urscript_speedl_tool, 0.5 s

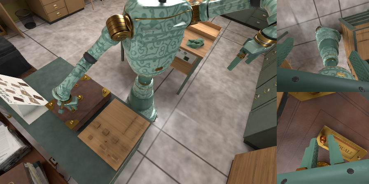R -385 894 419, 0 100 0, -99 0 -16, 20. L 503 409 443, 0 100 -1, -91 0 -42, 110. Base. Camera 1008, 7 84 54, 100 -8 0

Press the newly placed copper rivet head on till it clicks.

speedl(in_tool([0.001, -0.001, -0.006, 0.01, 0.00, 0.00]), a=5) # right
rq_move(255) # right
speedl(in_tool([0.000, 0.000, 0.000, 0.00, 0.00, 0.00]), a=5) # left
rq_move(0) # left
set_base([0.000, 0.000, 0.000])
